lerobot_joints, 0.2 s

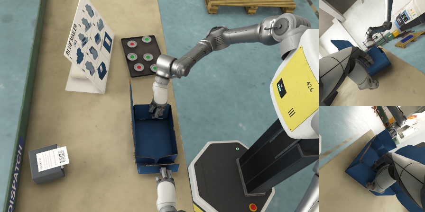R joints 20 41 -34 113 63 -61 -50, 560 -164 48, 29 5 -95, 1 100 5, 28, tips 15 28 134, 26 72 136, 7 73 136, -11 44 72. L joints 22 43 -23 92 114 -68 -77, 551 181 73, 1 -56 -83, 0 83 -56, 56, tips 13 -16 134, 26 -90 136, 6 -86 135, -11 -44 71. Torso joints 801. Base. Camera 725 492 1141, -15 -52 -84, -99 10 11
{"right_j1.pos": 20.0, "right_j2.pos": 41.5, "right_j3.pos": -34.4, "right_j4.pos": 113.2, "right_j5.pos": 63.2, "right_j6.pos": -61.0, "right_j7.pos": -50.1, "right_grip.pos": 27, "right_thumb_x.pos": 14.9, "right_thumb_y.pos": 28.4, "right_thumb_z.pos": 134.1, "right_index_x.pos": 25.8, "right_index_y.pos": 72.2, "right_index_z.pos": 135.8, "right_middle_x.pos": 7.0, "right_middle_y.pos": 73.3, "right_middle_z.pos": 135.7, "right_ring_x.pos": -10.7, "right_ring_y.pos": 43.8, "right_ring_z.pos": 71.6, "left_j1.pos": 21.5, "left_j2.pos": 42.5, "left_j3.pos": -22.7, "left_j4.pos": 91.9, "left_j5.pos": 114.3, "left_j6.pos": -68.4, "left_j7.pos": -76.6, "left_grip.pos": 54, "left_thumb_x.pos": 12.8, "left_thumb_y.pos": -15.6, "left_thumb_z.pos": 133.9, "left_index_x.pos": 25.5, "left_index_y.pos": -89.6, "left_index_z.pos": 135.6, "left_middle_x.pos": 6.3, "left_middle_y.pos": -86.0, "left_middle_z.pos": 135.2, "left_ring_x.pos": -11.0, "left_ring_y.pos": -43.5, "left_ring_z.pos": 71.4, "t1.pos": 800.6, "forward.pos": 0.0, "left.pos": 0.0, "turn_left.pos": 0.0}

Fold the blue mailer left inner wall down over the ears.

{"right_j1.pos": 20.0, "right_j2.pos": 41.4, "right_j3.pos": -34.4, "right_j4.pos": 113.1, "right_j5.pos": 63.2, "right_j6.pos": -60.9, "right_j7.pos": -50.2, "right_grip.pos": 13, "right_thumb_x.pos": 15.8, "right_thumb_y.pos": 31.8, "right_thumb_z.pos": 133.5, "right_index_x.pos": 24.9, "right_index_y.pos": 69.0, "right_index_z.pos": 134.4, "right_middle_x.pos": 7.0, "right_middle_y.pos": 73.2, "right_middle_z.pos": 135.6, "right_ring_x.pos": -10.7, "right_ring_y.pos": 43.9, "right_ring_z.pos": 71.6, "left_j1.pos": 21.0, "left_j2.pos": 38.7, "left_j3.pos": -21.3, "left_j4.pos": 90.2, "left_j5.pos": 118.2, "left_j6.pos": -67.9, "left_j7.pos": -80.5, "left_grip.pos": 37, "left_thumb_x.pos": 13.8, "left_thumb_y.pos": -24.6, "left_thumb_z.pos": 133.9, "left_index_x.pos": 25.5, "left_index_y.pos": -78.6, "left_index_z.pos": 135.6, "left_middle_x.pos": 7.3, "left_middle_y.pos": -76.0, "left_middle_z.pos": 135.3, "left_ring_x.pos": -11.0, "left_ring_y.pos": -43.5, "left_ring_z.pos": 71.3, "t1.pos": 800.6, "forward.pos": -0.1, "left.pos": -0.1, "turn_left.pos": 0.0}
